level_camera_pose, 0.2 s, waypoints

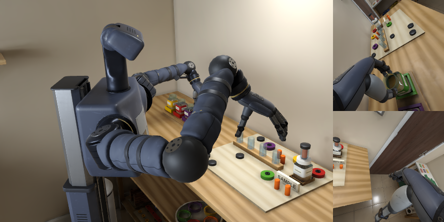R 237 468 917, 0 100 0, 99 0 -12, 96, tips 15 -12 123, 21 106 124, 4 106 125, -13 107 122, -28 104 102. L 140 730 1756, 0 100 0, -62 0 78, 39, tips 17 -19 124, 23 -73 125, 6 -72 125, -10 -43 56, -22 -42 51. Base. Camera 857, -2 39 92, 100 5 0
R559617479500600500599500488096t500500500i500500500m500500500r500500500l500500500 L535682689500600500438500578039t500500500i500500500m500500500r500500500l500500500 B500500500

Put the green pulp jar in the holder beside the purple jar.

R560617479 L535684689500600500438500579025t502471492i498516496m499514495l501501501
